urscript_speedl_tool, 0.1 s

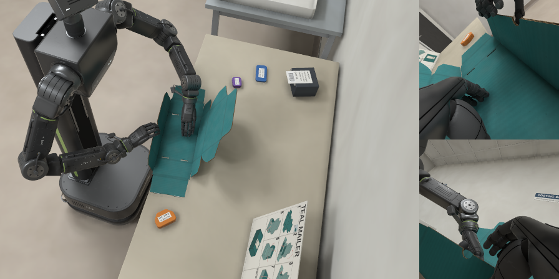R -152 1493 993, 66 51 55, 50 -85 18, 45, tips 6 3 104, 18 62 105, 4 61 106, -10 62 102, -23 63 92. L -19 1560 1066, 0 100 -2, 7 2 100, 81, tips 13 8 103, 18 -89 104, 4 -90 105, -10 -90 102, -24 -88 86. Base. Camera 2373, 5 84 54, 100 -6 0

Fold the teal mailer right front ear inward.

speedl(in_tool([-0.004, -0.082, -0.138, 0.48, -0.24, -0.10]), a=5) # right
rq_move(169) # right
set_thumb([0.000, 0.000, 0.000]) # right
set_index([0.000, -0.015, 0.000]) # right
set_middle([0.000, 0.048, 0.001]) # right
set_ring([0.000, -0.015, 0.000]) # right
set_little([0.000, 0.000, 0.000]) # right
speedl(in_tool([0.000, 0.000, 0.000, 0.00, 0.00, 0.00]), a=5) # left
rq_move(35) # left
set_thumb([0.000, 0.000, 0.000]) # left
set_index([0.000, 0.000, 0.000]) # left
set_middle([-0.007, 0.001, 0.011]) # left
set_ring([0.000, 0.000, 0.000]) # left
set_little([0.000, 0.000, 0.000]) # left
set_base([0.000, 0.000, 0.00])
